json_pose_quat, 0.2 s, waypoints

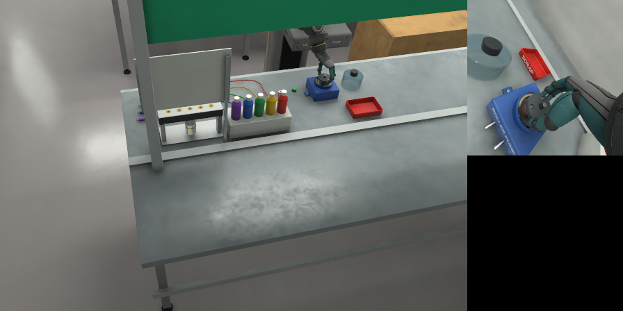R 456 -48 87, 0 0 -100, 92 39 0, 48, tips 13 9 104, 20 71 106, 5 69 105. Base. Camera 1865 -761 1249, -66 16 -74, 19 98 3
{"arm": {"position": [0.456, -0.048, 0.087], "rotation": [0.002, 0.551, 0.834, 0.000], "gripper": 0.048, "thumb": [0.013, 0.009, 0.104], "index": [0.020, 0.071, 0.106], "middle": [0.005, 0.069, 0.105]}, "base": [0.000, 0.000, 0.000]}

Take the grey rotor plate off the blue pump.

{"arm": {"position": [0.456, -0.047, 0.088], "gripper": 0.033, "thumb": [0.014, 0.019, 0.104], "index": [0.019, 0.065, 0.106], "middle": [0.005, 0.063, 0.104]}}
